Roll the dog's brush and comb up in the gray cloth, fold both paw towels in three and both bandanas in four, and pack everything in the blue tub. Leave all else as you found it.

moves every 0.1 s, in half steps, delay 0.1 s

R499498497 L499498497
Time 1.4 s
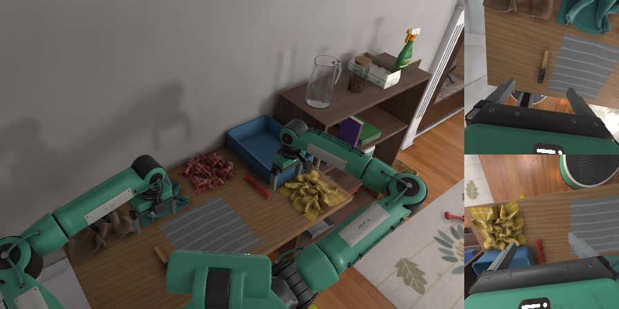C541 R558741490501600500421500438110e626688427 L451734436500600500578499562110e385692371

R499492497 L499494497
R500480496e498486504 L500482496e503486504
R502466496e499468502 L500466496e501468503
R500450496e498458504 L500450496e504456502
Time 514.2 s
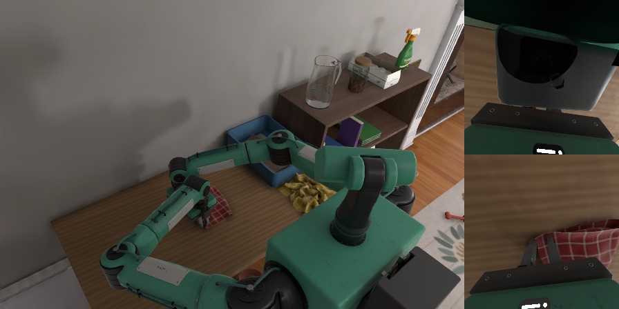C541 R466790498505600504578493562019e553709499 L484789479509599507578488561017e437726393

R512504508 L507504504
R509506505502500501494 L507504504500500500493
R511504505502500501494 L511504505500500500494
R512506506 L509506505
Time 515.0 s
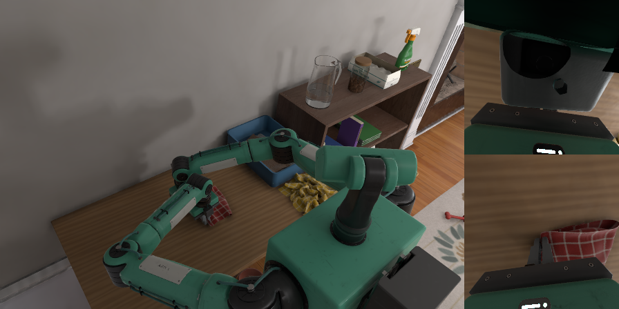C541 R469790500505600505578493562004e555709501 L487789481510599508578487561006e438727394

R504506502
L503504499
hold
L503506499499500502490
hold
L501506498
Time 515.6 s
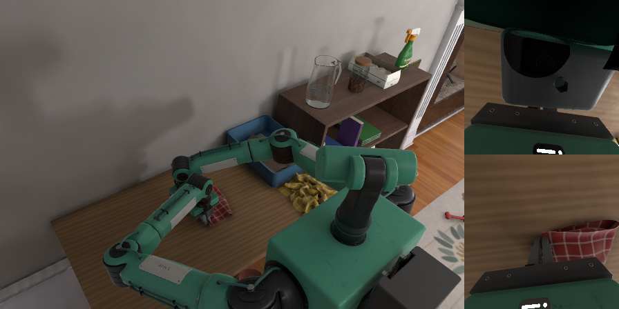C541 R469790500505600505578493562004e555709501 L487789481510599508578487561004e438727395

hold
hold
hold
R504506502501500498497
hold
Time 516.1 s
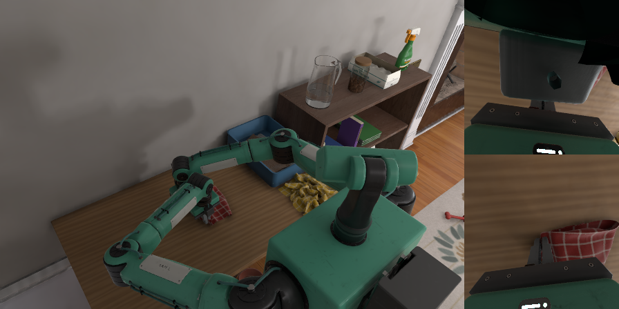C541 R469790500505600505578493562004e555709501 L487788481510599508578487561002e438726395

R504506502500500500500
hold
hold
R502506501500500500504
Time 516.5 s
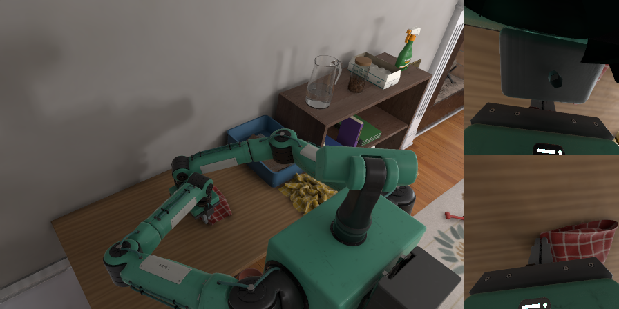C541 R469790500506600505578492562002e555709501 L487788481510599508578487561002e438726395

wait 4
R504500502 L499506497
R504494502503498499500 L501498498
R504482502504498497500 L501488498498500504500
R504472500504500497500 L503476499497500505500
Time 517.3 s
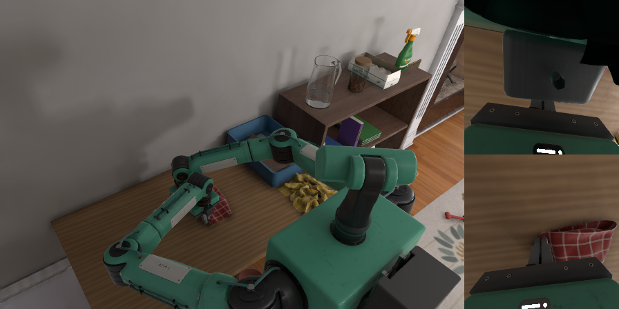C541 R469790501507600506578491562002e555709501 L487788481510599508578488562002e438726395

R506466501 L506468501
R508466502501500498500 L508466502
R508468502 L508468502
R507468504 L509470505498500499500
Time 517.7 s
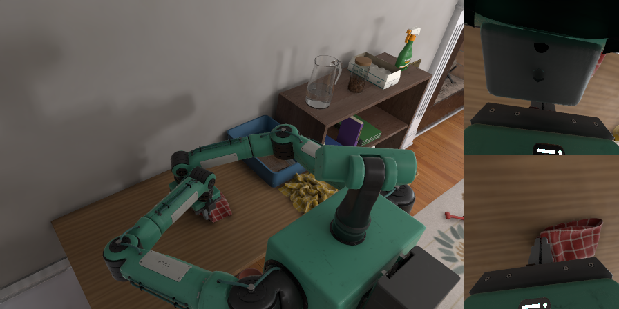C541 R470783501508599507578489562002e555705502 L488782481507599507578490562002e438723396

R509470505 L509470505
R511472505e506484505 L509470505
R509478505e505486503 L509478505
R507484504e502492501 L506486501
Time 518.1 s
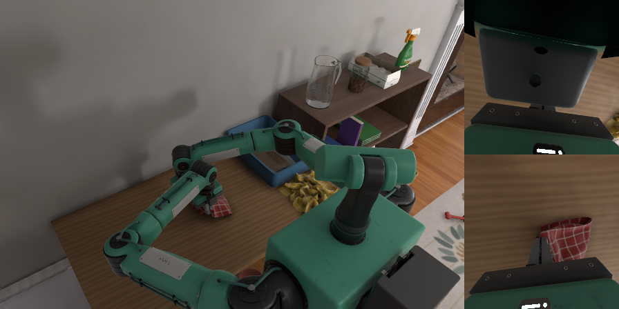C541 R471777502508599507578489562002e557701504 L489776483508600506578490562002e439721398

L504494500
R503498499 L503498499
hold
hold
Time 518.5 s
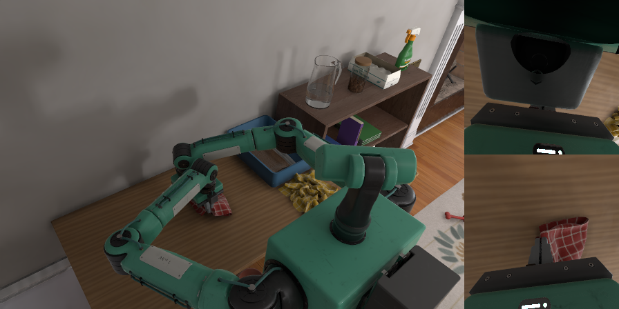C541 R472776503508599507578489562002e558700504 L490775483508600506578490562002e439720399

R504490500 L504490500502500501500
R510480503499500502500 L510478503503500504500
R514466507497500501500 L514464507504500505500
R519458512 L519456512504500506500
R520452513497500501500 L520452513505498507500e507470522
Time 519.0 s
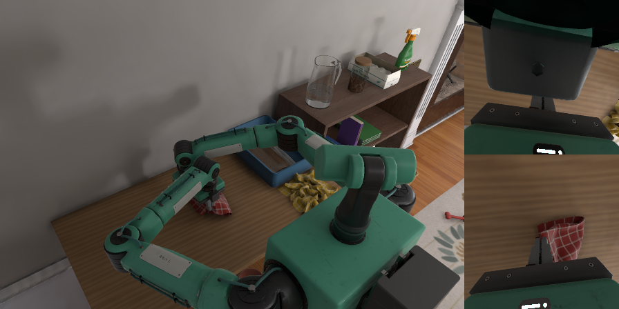C541 R473774503508599506578490562002e560698506 L490772484507600507578490562002e439718400

R520452510496500500500 L520450513505498507500
R520452513 L520450513506500505500
R519452512497502501500e513474509 L520450513506500505500
R521452511497502501500 L521452511505500507500
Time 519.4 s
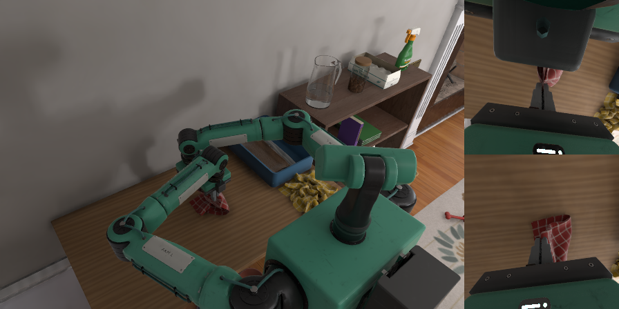C541 R476764506508600504578491562002e564693509 L494762487502599511578492562002e441712405

R521452511496500500500 L523450512505500507500
R521452511 L523452512
R520452513497500501500 L520450513501500503500
R520450513498500504500 L520452510500500504500
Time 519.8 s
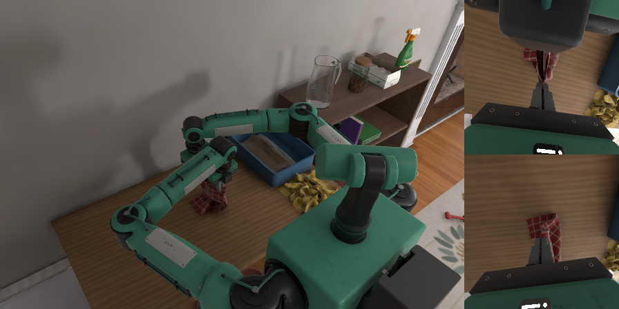C541 R480754509508600501578493562002e569688512 L499752490497599515578493562002e443706409

R523450512 L522450509498500504500
R522450509499500502500e521478506 L522450509498500504500
R522450509496500503500e520474506 L522450509498500504500
R522450509 L522450509
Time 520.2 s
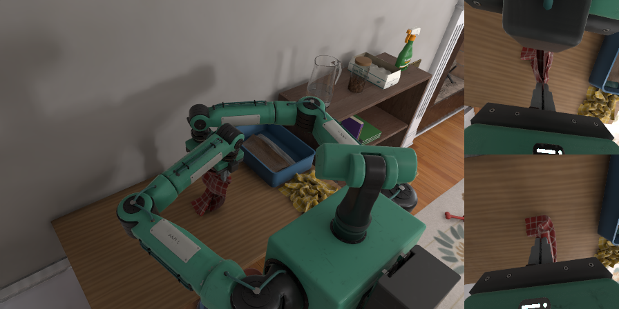C541 R485743512506600500578495562002e575683514 L503740493495599514578496562002e447700415

R524450510498500504500 L524450510498500504500
R524452510 L524452510e527462525
R526454511498500504500 L524454510498500504500
R526456511 L526456511
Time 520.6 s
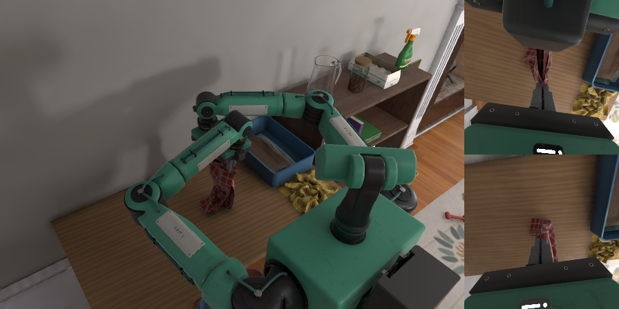C541 R490733515504600498578498562002e581678516 L508730495492599512578498562002e452693420

R527458514 L527458514499500502500
R528460515499500502500e524480506 L528458515
R530460516 L530460516
R535462516 L532462516500500500500e536464523
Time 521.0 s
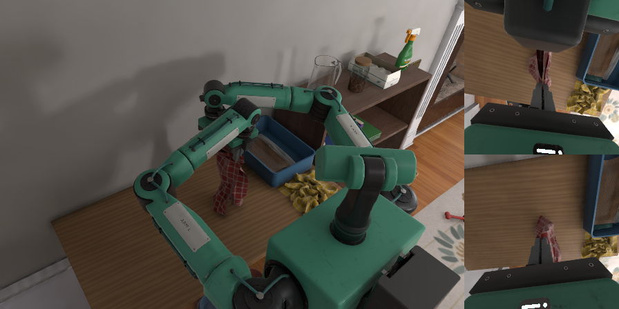C541 R494725518502600497578500562002e587675518 L513723498491599511578500562002e458687425

R536464518 L534466517e536454518
R535464520 L536466518e539458520
R536466521 L537466519
R538468522 L538468522
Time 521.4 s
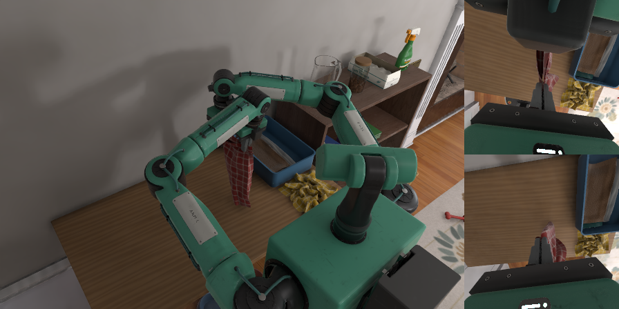C541 R502716523502600497578501562002e594671519 L521714503491599511578500562002e466678429

R536470521 L538470522
R528478515 L530476516
R519486507 L519484507
R506492501 L506492501
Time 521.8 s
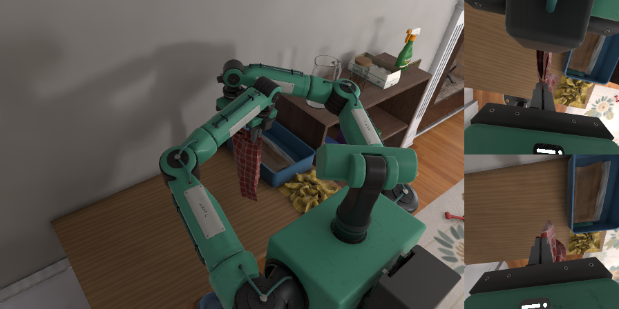C541 R510711528502600497578501562002e600670520 L528708508491599511578500562002e474675433

R501496498
hold
hold
hold
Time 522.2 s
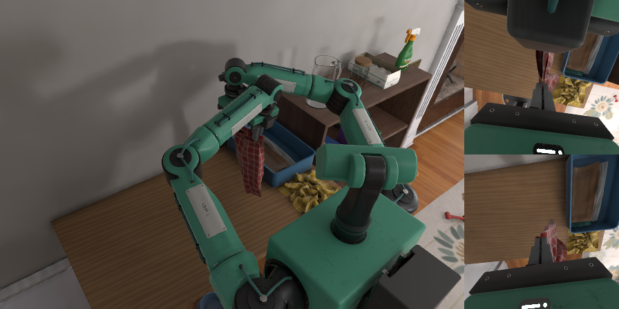C541 R511710528502600497578500562002e601670520 L529708509491599511578500562002e475674434

hold
R498498495 L498498495
R496498494
hold
